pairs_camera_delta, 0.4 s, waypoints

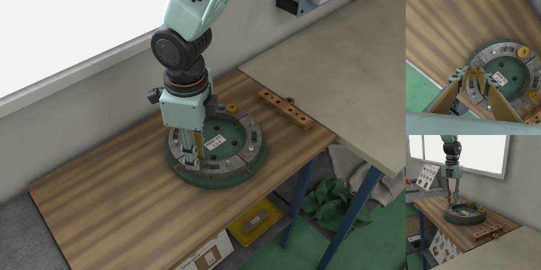R -21 54 868, 5 67 74, 25 -73 64, 31. Base. Camera 1585, -5 -67 -74

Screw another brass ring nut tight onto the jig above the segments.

position x=+0 y=+0 z=+0 rotation rx=+0.3 ry=+4.0 rz=+4.5 grip=-8 | base forward=+0 left=+0 turn_left=+0.0
